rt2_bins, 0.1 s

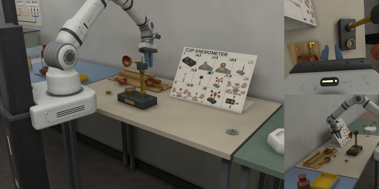R 609 67 177, -21 -35 -91, -96 -11 27, 20. Base. Camera -444 -1187 594, 58 74 -34, 78 -63 -2

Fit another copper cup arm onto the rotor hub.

0 143 134 116 137 132 129 209 128 128 128
